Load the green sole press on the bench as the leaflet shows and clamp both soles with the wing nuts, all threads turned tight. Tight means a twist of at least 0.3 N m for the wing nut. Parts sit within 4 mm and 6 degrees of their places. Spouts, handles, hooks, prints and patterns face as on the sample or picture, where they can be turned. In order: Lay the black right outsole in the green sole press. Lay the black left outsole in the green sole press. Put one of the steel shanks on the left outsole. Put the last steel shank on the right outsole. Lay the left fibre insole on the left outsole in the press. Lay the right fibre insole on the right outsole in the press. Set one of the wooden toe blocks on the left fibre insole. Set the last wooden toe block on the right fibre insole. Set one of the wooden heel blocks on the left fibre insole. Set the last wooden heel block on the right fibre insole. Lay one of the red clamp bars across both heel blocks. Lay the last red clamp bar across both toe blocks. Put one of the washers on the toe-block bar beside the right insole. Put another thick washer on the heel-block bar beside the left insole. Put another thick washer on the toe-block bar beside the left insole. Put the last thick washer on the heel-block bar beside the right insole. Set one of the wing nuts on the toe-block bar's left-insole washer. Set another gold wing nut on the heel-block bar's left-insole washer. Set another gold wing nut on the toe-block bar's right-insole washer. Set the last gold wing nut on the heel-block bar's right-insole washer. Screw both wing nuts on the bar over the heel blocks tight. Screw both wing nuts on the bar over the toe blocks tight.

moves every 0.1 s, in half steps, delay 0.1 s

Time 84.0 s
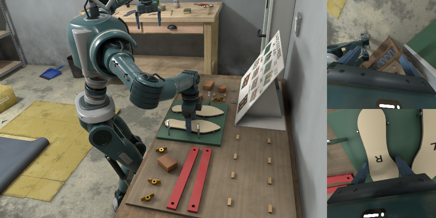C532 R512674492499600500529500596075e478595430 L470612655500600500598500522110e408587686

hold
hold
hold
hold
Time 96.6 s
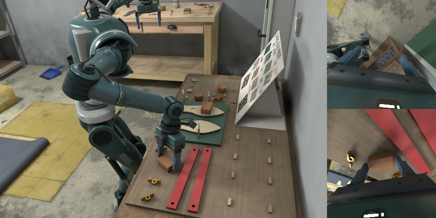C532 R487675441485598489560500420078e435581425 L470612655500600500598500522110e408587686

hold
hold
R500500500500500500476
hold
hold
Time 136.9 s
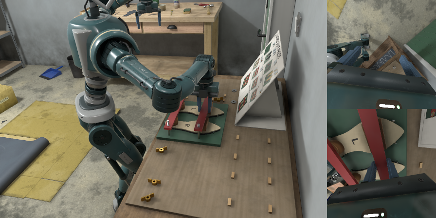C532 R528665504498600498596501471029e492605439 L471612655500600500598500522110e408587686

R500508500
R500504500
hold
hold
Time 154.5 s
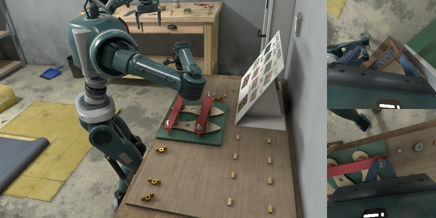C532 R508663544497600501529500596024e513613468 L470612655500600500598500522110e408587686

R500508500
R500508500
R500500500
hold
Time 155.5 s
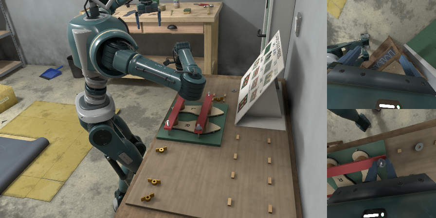C532 R509663544497600501529500596028e513613468 L470612655500600500598500522110e408587686

hold
hold
R500496498
R502486498
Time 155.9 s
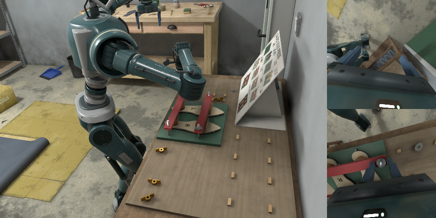C532 R509663544497600501529500596038e513613468 L470612655500600500598500522110e408587686

R514474500
R532470500500496498500
R554476503498492498500
R576488507499490496500
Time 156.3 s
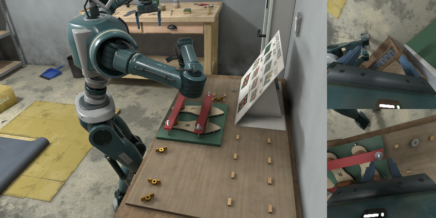C532 R516657544498600501526500597038e514610469 L470612655500600500598500522110e408587686

R591496515500488496500
R600498523500488496500
R601500531499488494500
R604502539499488494500
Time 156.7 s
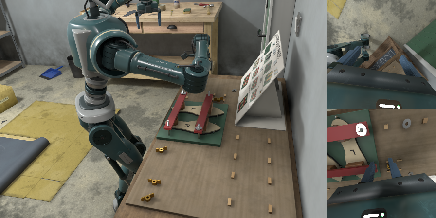C532 R537657549501600500517500598038e518608476 L470612655500600500598500522110e408587686

R607510550499488494500
R610526556499488494500
R603540559499488494500
R594552558501490494500
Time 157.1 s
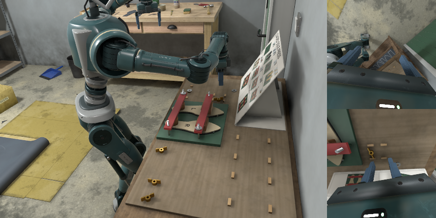C532 R560662560504600499508500600038e522608495 L470612655500600500598500522110e408587686

R580554552501492494500
R559546542499494496500
R539530529
R520514515500498498500
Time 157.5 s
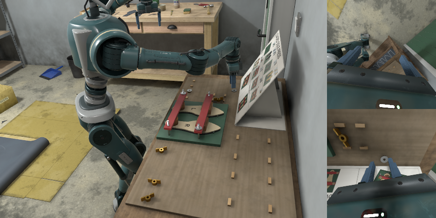C532 R573671569506600499504501600038e521609513 L470612655500600500598500522110e408587686

hold
hold
R500502502500500498500
hold
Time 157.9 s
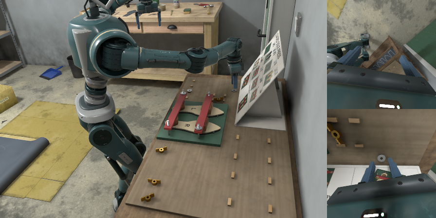C532 R574672570507600499503500600038e520609515 L470612655500600500598500522110e408587686

R500502500
R500508498
R500518500
R502530500
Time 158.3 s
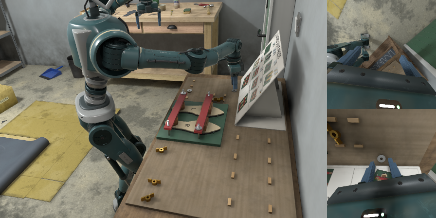C532 R574674570507600499503500600038e520610515 L470612655500600500598500522110e408587686

R502534500
R500526500
R500514500
hold
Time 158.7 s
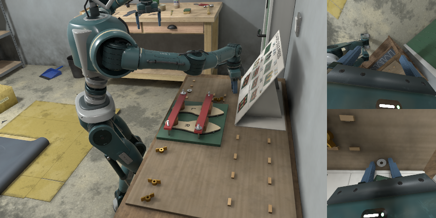C532 R575679570507600499503501600038e519612516 L470612655500600500598500522110e408587686

hold
R500506500500500500476
hold
R500504500
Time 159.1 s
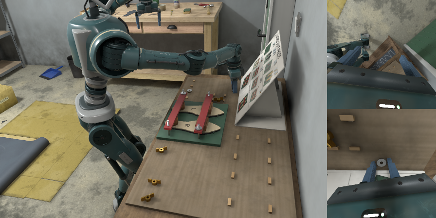C532 R575679570508600499503501600025e519612517 L470612655500600500598500522110e408587686

hold
hold
R498494500
R496480498
R486456486
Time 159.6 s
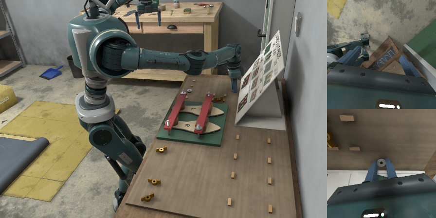C532 R574678570507600499503501600024e520612515 L470612655500600500598500522110e408587686

R468432468
R448422449
R431424435
R421430426
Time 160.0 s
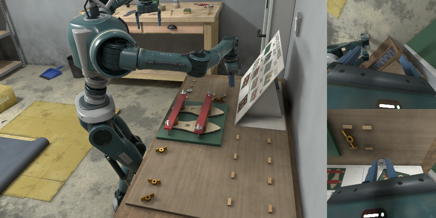C532 R566664562508600500503500600024e522607495 L470612655500600500598500522110e408587686

R411442418
R412460416
R415488419
R428508433
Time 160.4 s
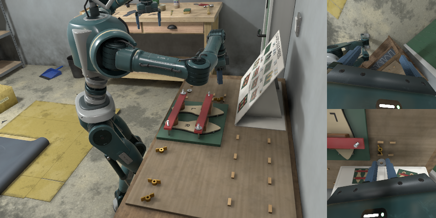C532 R547653544508600500503500600024e517604471 L470612655500600500598500522110e408587686

R449514453
R471512474
R487508488500500500500
hold
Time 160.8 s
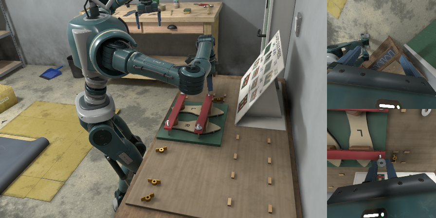C532 R538655535507600500503500600024e512605463 L470612655500600500598500522110e408587686

R500500500
hold
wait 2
R502504500
R502508500
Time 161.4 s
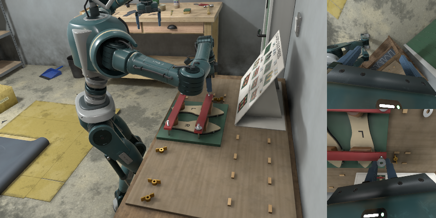C532 R538655535508600500503500600024e512605463 L470612655500600500598500522110e408587686

R500512500
R500512500
R500512500
R500512500
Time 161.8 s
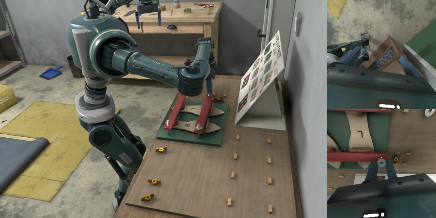C532 R538658535507600500503500600024e512606463 L470612655500600500598500522110e408587686

R500510500
R500510500
R500512500
R500512500
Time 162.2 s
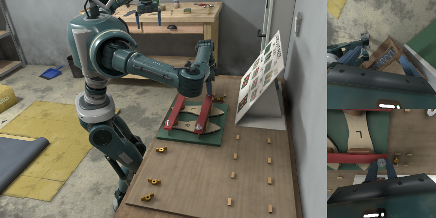C532 R538660535507600500503500600024e512607463 L470612655500600500598500522110e408587686

R500510500
R500510500
R500512500
R500510500
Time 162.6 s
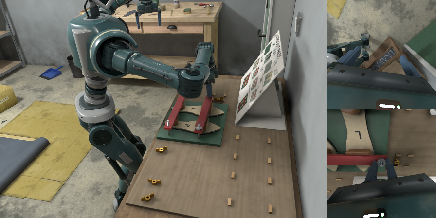C532 R538663535508600500503500600024e512608463 L470612655500600500598500522110e408587686

hold
hold
R500500500
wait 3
R500500500500500500512 L493500507
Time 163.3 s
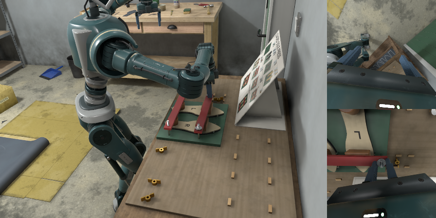C532 R538663535508600500503500600024e512608463 L470612655500600500598500522110e408587686

L482500518
R500490500500500502500 L466500532
R500476500 L452500544
R500454500500500504500 L445500552
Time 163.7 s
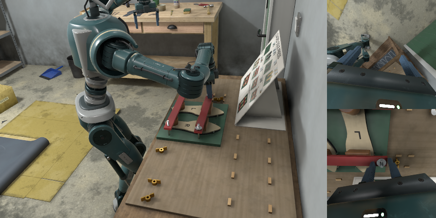C532 R538662535507600500503500600036e512607463 L465612660500600500598500522110e399588686

R498442500499500508500 L447500550
R500452500501500508500 L461500537
R500472500501500508500 L475500523
R500488500501500506500 L489498511
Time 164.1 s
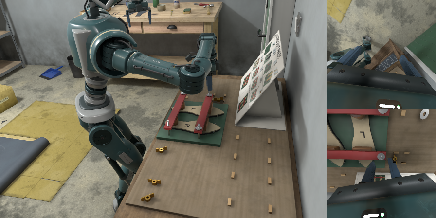C532 R538651535502600500503500600036e513604464 L455612670500600500598500522110e387590684

R500498500500500504500
hold
hold
hold
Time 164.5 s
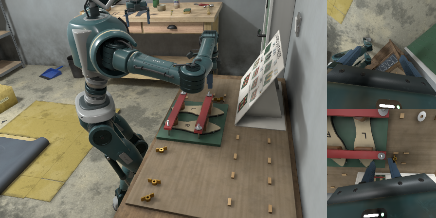C532 R538651535499600500503500600036e514603464 L454612671500600500598500522110e387590684

B500501497
B501503486
B503506472
B504509457
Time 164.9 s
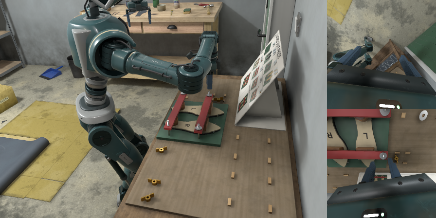C532 R537650531499600500508500600036e510603462 L459612670500600500598500517110e393590686

B505512446
B506514437
B507515432
B507516429
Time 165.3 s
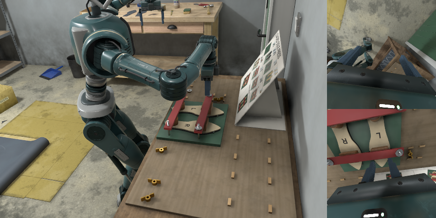C532 R532650515499600500526500597036e492603452 L481612666500600500600500499110e419590694

B506515431
B506514435
B506512441
B505510452
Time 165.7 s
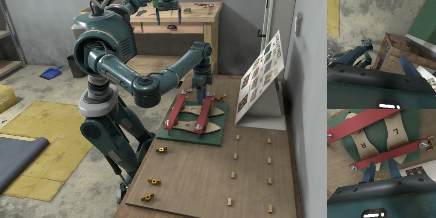C532 R523651499499600500545500589036e472603445 L504612657500600500598500479110e449590697

B503508465
L498500500 B502505479
hold
hold
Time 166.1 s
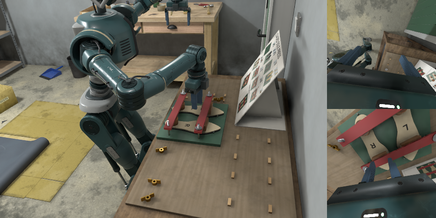C532 R520651494499600500551500586036e464603444 L512612653500600501596500472110e459590697

hold
hold
hold
R500500516
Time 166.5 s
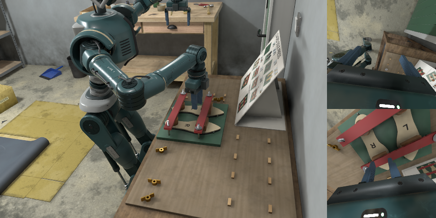C532 R520651494499600500551500586036e465603444 L511612653500600500596500472110e459590697

R499500538
R499500570
R498500600
R497500623500502500500
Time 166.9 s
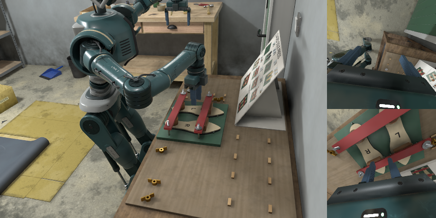C532 R519651509499600500551501586036e473605451 L511612653500600501596500472110e459590697

R498500633
R498500633
R498502633
R498506633
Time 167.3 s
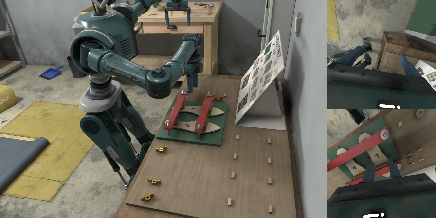C532 R519651538499600499552501586036e489607470 L511612653500600501596500472110e459590697

R498514633502502500500
R498534631
R497554623
R498568597500500500500
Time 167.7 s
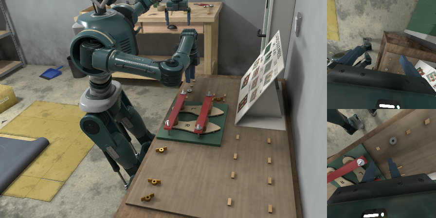C532 R518658566499600499553501585036e497610495 L511612653500600501596500472110e459590697

R500568564
R500556534
R501536510
R500518500
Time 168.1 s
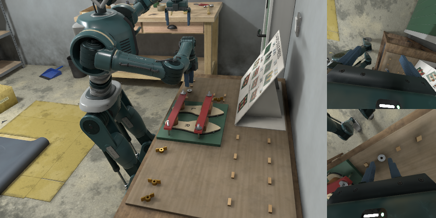C532 R517669576499600499553501585036e497615504 L511612653500600501596500472110e459590697

hold
hold
hold
R502508498
R502516498
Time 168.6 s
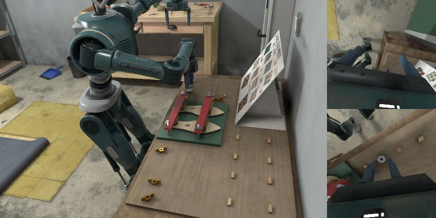C532 R518671575499600500553501585036e497615504 L511612653500600500596500472110e459590697

R500526498
R500532500
R500526500
R500514500
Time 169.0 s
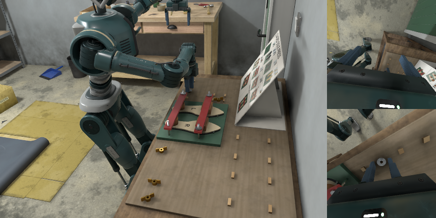C532 R518677575499600499552501585036e496618504 L511612653500600500596500472110e459590697

R500506500
hold
hold
R500500500500500500478
hold
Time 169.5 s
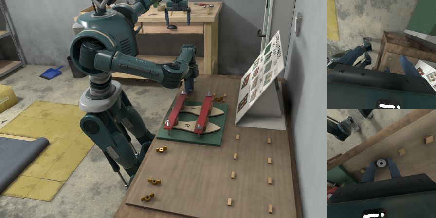C532 R518677575499600499553501585036e496618504 L511612653500600500596500472110e459590697

hold
hold
R500498500
R500486500
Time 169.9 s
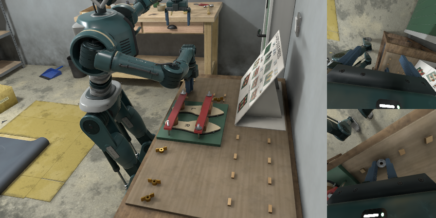C532 R518677575499600499553501585025e496618504 L511612653500600500596500472110e459590697

R500468500
R497446492
R495428479
R486418452e502472452
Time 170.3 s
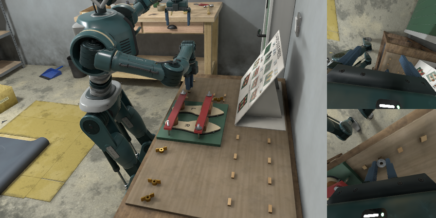C532 R517669574499600500552501585024e497613501 L511612653500600500596500472110e459590697

R475418422
R468430397500500502500
R464448385e472454384
R463470378e459458380
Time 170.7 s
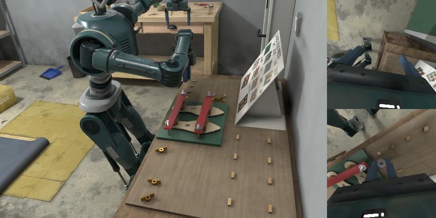C532 R512652556499600500553500585024e494606480 L511612653500600500596500472110e459590697

R463490376
R463500376
R461502376
R461502378
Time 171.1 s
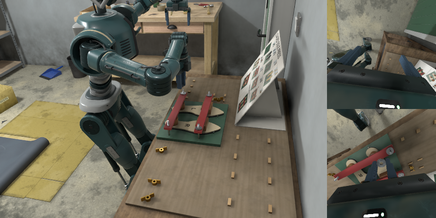C532 R504649529499600500553501585024e479603456 L512612653500600500596500472110e459590697

R461502378
R463504378
R463506378
R464518387
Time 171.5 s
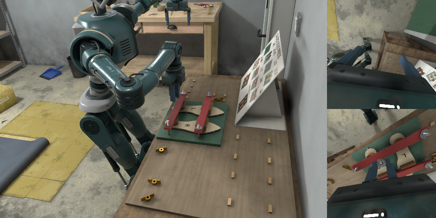C532 R496650502498600500553501585024e453601437 L511612653500600500596500472110e459590697

R470528400
R479528425
R488520454
R495512479
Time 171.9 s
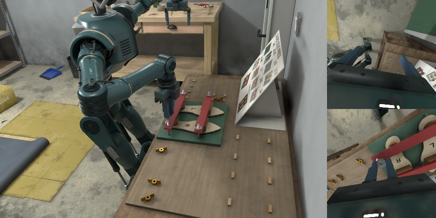C532 R490655483498600501553501585024e435599432 L511612653500600500596500472110e459590697

hold
hold
hold
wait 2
R498504502
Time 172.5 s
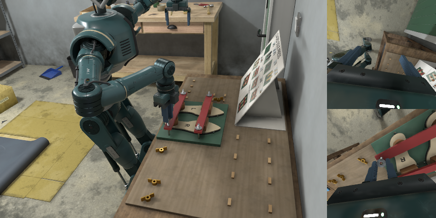C532 R490656482498600500553501585024e434599432 L511612653500600500596500472110e459590697

R498508502
R498510500
R500512500
R500512500
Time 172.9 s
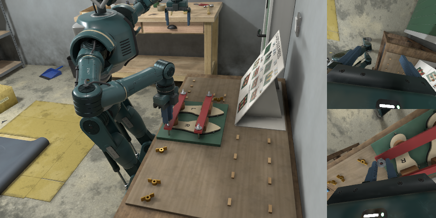C532 R489658482498600500553501585024e434600432 L511612653500600500596500472110e459590697

R500512500
R500510500
R500510500
R500512500
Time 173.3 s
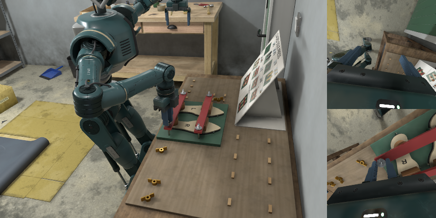C532 R489661482498600500553501585024e434600432 L511612653500600500596500472110e459590697

R500512500
R500510500
R500510500
R500510500
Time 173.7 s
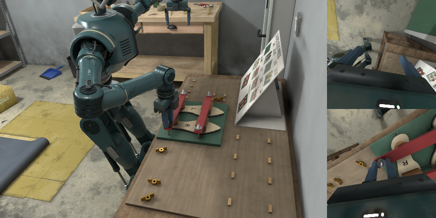C532 R489663482498600500553501585024e434601432 L511612653500600500596500472110e459590697

R500508500
hold
R500500500
hold
hold
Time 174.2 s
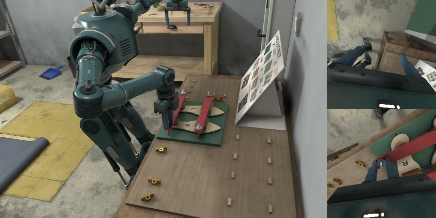C532 R489663482498600500553501585024e434601432 L511612653500600500596500472110e459590697

hold
hold
hold
R500502500500500500511
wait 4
